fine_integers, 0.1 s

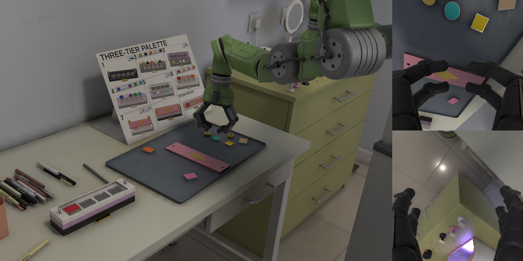R 436 -260 203, 0 0 -100, 60 80 0, 126, tips 18 -74 147, 18 74 147, -18 74 147, -18 -74 147. L 433 162 78, -7 11 -99, -84 -55 -1, 26, tips 18 21 131, 18 -21 131, -18 -20 130, -18 20 130. Base. Camera -502 1012 695, 69 -57 -44, -61 -79 6
43613,-25993,20334,-9950,-29784,-29,12610,1842,-7384,14667,1842,7366,14673,-1842,7367,14673,-1842,-7366,14673,43265,16183,7761,-27010,14548,1722,2569,1833,2103,13066,1842,-2065,13096,-1842,-2007,13022,-1842,2016,13014,0,0,0

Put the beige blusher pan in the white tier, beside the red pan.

43609,-25985,20304,-9953,-29781,-53,12610,1842,-7381,14668,1842,7362,14674,-1842,7362,14674,-1842,-7362,14674,42417,10614,7406,-27481,13894,1734,2560,1834,2100,13074,1842,-2054,13102,-1842,-2031,13033,-1842,2041,13026,0,3,-1
